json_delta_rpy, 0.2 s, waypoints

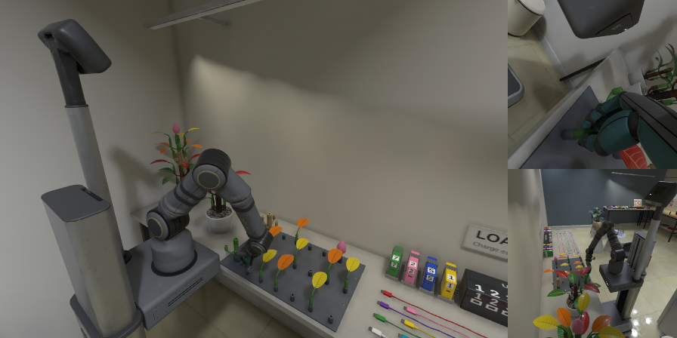R 283 -126 49, 29 0 -96, 0 100 0, 5, tips 12 31 104, 20 48 105, 6 48 105. Base. Camera -283 -624 715, 74 59 -34, 62 -78 -2

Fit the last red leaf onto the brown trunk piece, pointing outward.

{"arm": {"position": {"x": 0.4, "y": 0.3, "z": 7.3}, "grip": 0.00, "thumb": {"thumb_x": 0.9, "thumb_y": 6.0, "thumb_z": -1.7}, "index": {"index_x": -0.7, "index_y": -3.3, "index_z": -1.1}, "middle": {"middle_x": -0.2, "middle_y": -3.2, "middle_z": -1.0}}}
